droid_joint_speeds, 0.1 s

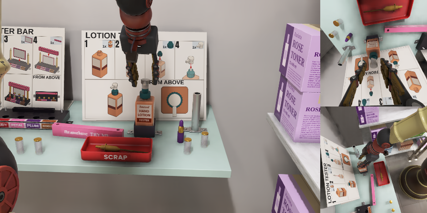R joints 7 13 25 92 10 18 -14, 741 -71 186, 52 -1 -86, 2 100 0, 46. Torso joints 267. Camera -195 -224 487, 92 10 -38, 12 -99 2

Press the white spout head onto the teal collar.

[0.00, -0.21, -0.06, 0.12, -0.07, 0.15, 0.07, 0.39, 0.000]
